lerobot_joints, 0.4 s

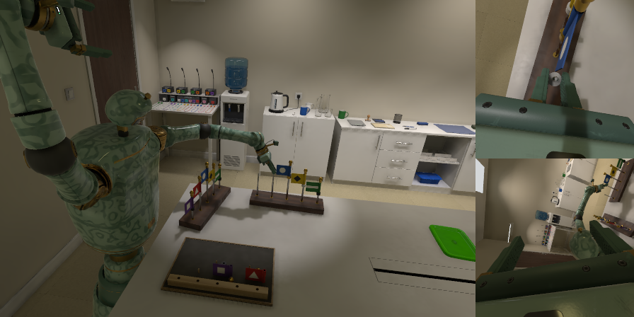R joints 153 42 -35 62 -94 126 -154, 207 -246 894, 25 95 -21, 46 -31 -84, 110. L joints 83 67 -78 71 96 -63 -152, 615 539 206, 53 5 -84, 9 -100 0, 20. Torso joints 309. Base. Camera 685 -914 901, -17 90 -40, 98 20 3
{"right_j1.pos": 153.1, "right_j2.pos": 41.9, "right_j3.pos": -35.3, "right_j4.pos": 61.7, "right_j5.pos": -94.3, "right_j6.pos": 126.5, "right_j7.pos": -154.4, "right_grip.pos": 100, "left_j1.pos": 82.6, "left_j2.pos": 67.1, "left_j3.pos": -77.9, "left_j4.pos": 71.2, "left_j5.pos": 96.3, "left_j6.pos": -63.1, "left_j7.pos": -152.1, "left_grip.pos": 18, "t1.pos": 309.4, "forward.pos": 0.0, "left.pos": 0.0, "turn_left.pos": 0.0}

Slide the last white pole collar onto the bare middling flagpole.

{"right_j1.pos": 153.1, "right_j2.pos": 41.9, "right_j3.pos": -35.3, "right_j4.pos": 61.7, "right_j5.pos": -94.3, "right_j6.pos": 126.5, "right_j7.pos": -154.3, "right_grip.pos": 100, "left_j1.pos": 76.0, "left_j2.pos": 64.9, "left_j3.pos": -78.3, "left_j4.pos": 67.7, "left_j5.pos": 93.3, "left_j6.pos": -54.2, "left_j7.pos": -155.5, "left_grip.pos": 0, "t1.pos": 309.4, "forward.pos": 0.0, "left.pos": 0.0, "turn_left.pos": 0.0}
